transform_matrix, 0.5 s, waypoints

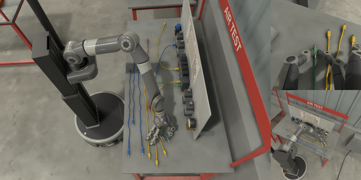R 523 -557 28, 8 -65 -76, -99 -14 1, 6, tips 0 -17 175, 30 119 162, 0 13 178, -30 127 154. Base. Camera 343 -922 1368, 3 50 -87, 97 -21 -8
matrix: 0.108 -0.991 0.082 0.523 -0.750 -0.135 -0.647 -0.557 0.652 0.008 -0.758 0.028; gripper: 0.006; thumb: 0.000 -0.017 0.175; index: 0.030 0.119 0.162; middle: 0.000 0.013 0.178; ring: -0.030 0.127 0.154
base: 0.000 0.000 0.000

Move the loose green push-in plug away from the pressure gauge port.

matrix: 0.207 -0.969 0.137 0.561 -0.726 -0.246 -0.643 -0.623 0.656 0.034 -0.754 0.050; gripper: 0.000; thumb: 0.000 0.015 0.158; index: 0.030 0.125 0.156; middle: 0.000 -0.032 0.148; ring: -0.030 0.127 0.155
